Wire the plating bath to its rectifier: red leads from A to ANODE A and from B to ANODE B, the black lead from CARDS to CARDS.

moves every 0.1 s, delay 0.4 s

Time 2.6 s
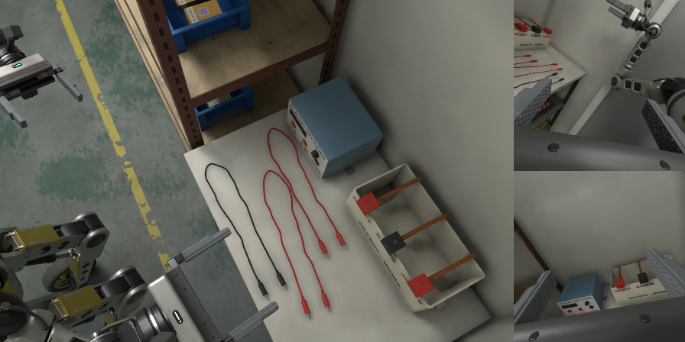C567 R493648277582507557556515419110e447715233 L391679357571507430435468431110e305730391

hold
B503500505
B510500517
B520501533
R501501503 B529501548
L500501502 B536502559
B540502566
B541503569
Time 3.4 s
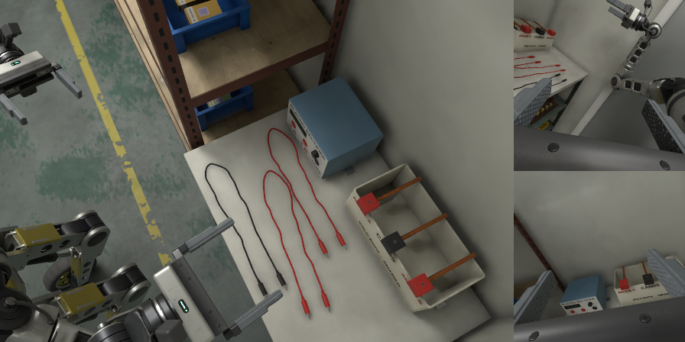C567 R495647283580507560559515421110e449715236 L390678360574507433438468428110e304730391

R500500501 B539502566
B535502559
B529501548
B520501534
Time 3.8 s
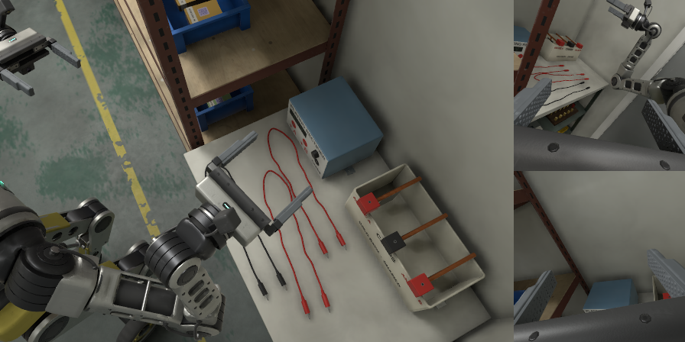C567 R505648323567507574572515432110e467715266 L387679380585507447452468418110e297730394

R500499498 B510501518
L500499498
R500499497
R500500498
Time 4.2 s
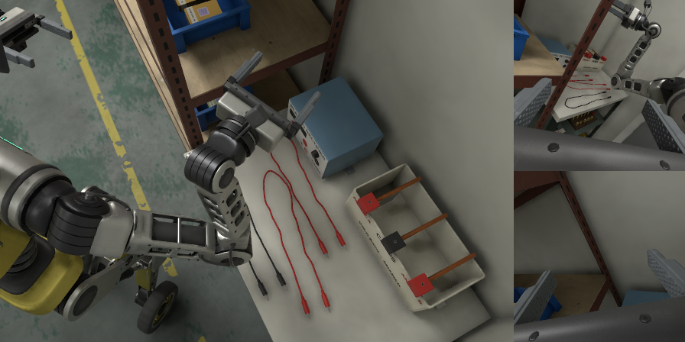C567 R507648361554507584582515445110e480715300 L382679397592507462466468412110e290730396

hold
hold
hold
R500498500 L500498500
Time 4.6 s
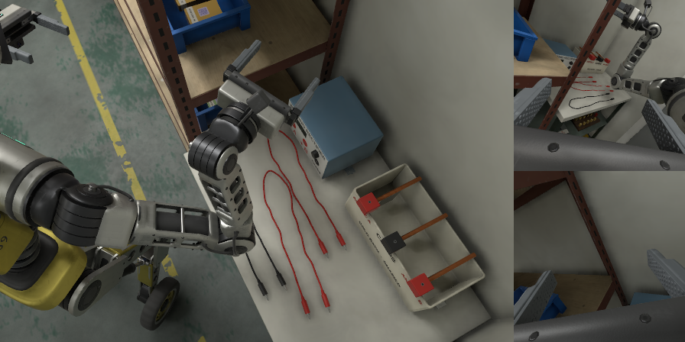C567 R506647364553507585583515447110e481715306 L380679398593507464468468411110e288730396

R500491500e500491500 L500491500e500491500
R500483500e500483500 L500483500e500482500
R500476500e501476500 L500477500e500477501
R500475500e502474499 L500475500e501476503
R500475500e502475499 L500475500e501477503
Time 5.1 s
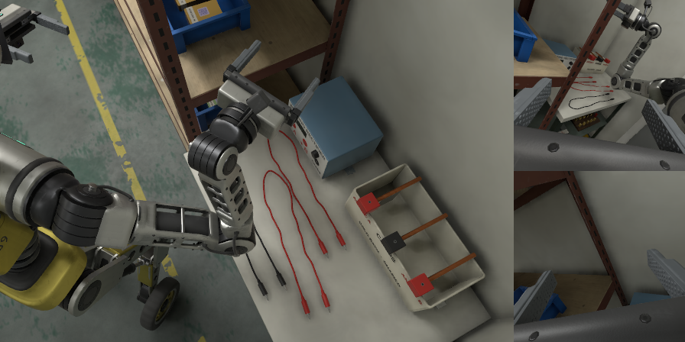C567 R506647364553507585583515447110e481715306 L381678399593507464468468411110e288730396

R500479500e500479500 L500479500e500479500
R500480500e499481501 L500480500e500480499
R500482500e498482501 L500482500e499481498
R500487500e496488501 L500487500e499485495
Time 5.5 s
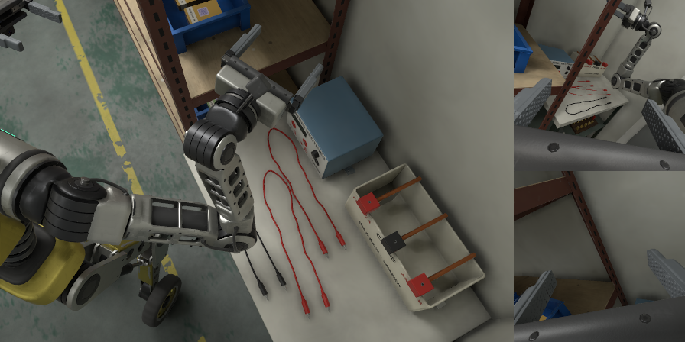C567 R506636364553507585583515447110e482705305 L381667399593507464468468411110e289721397

hold
hold
hold
hold
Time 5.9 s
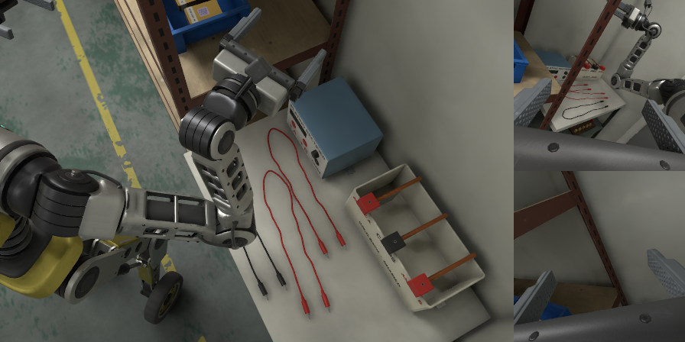C567 R506628364553507585583515447110e482696306 L381659399593507464468468411110e289711397

hold
R502506497500504503485
R504513493500508506470
R507523489500512508500
R510531486500515509485
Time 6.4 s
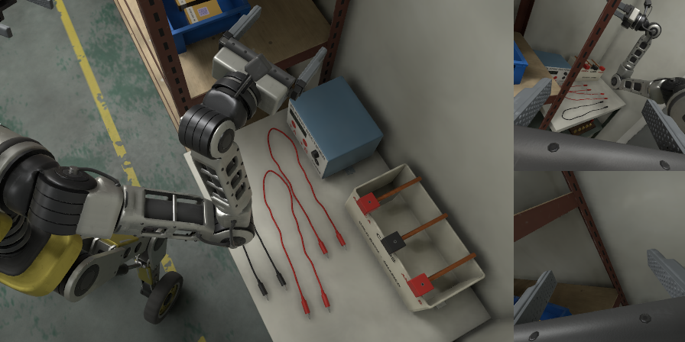C567 R506628364553507585583515447110e481695306 L381659399593507464468468411110e289710396

R511536484500516510500
R511537483500516511485e485519488
R511538482500516511500e487514476
R510538482500516510485e487510468
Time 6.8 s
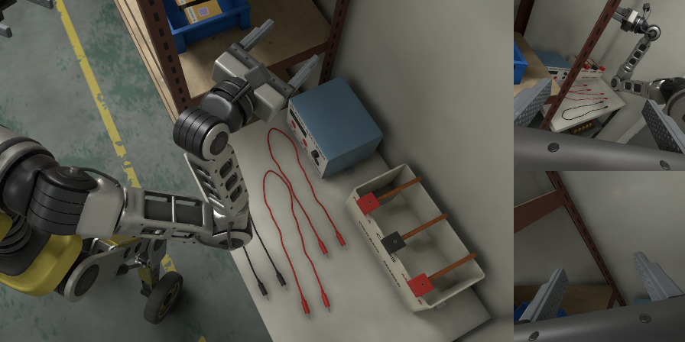C567 R508633361561511579576521438080e479698305 L381659399593507464468468411110e289710396

R510537483500516510500e489506467
R509537483500516511491e491501469
R509538483499516511500e492499470
R509537483499516510500e493496472
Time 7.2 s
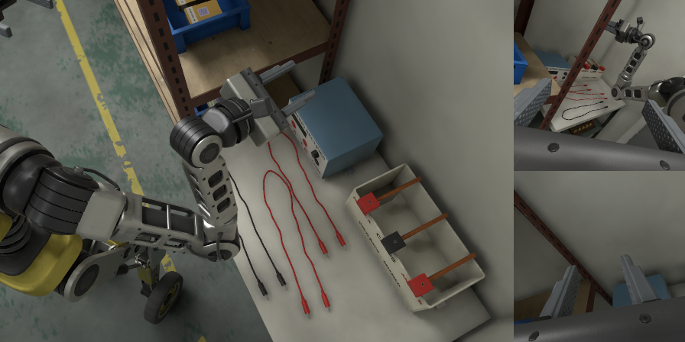C567 R513649354575522562555531423050e473706299 L381659399593507464468468411110e289710396

R509537483500516510500e494496476
R508538483500516511500e497490473
R508538482500516511500e501480469
R507538482500516511500e503477471
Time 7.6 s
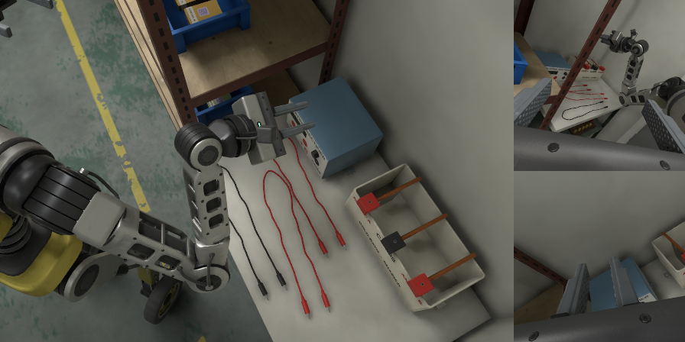C567 R517665347583535543530538412026e468708285 L381659399593507464468468411110e289710396

R507538483500516511500e504481480
R507538484500515511500e503487488
R506538484500516511500e504490493
R505538484500516510500e505488494
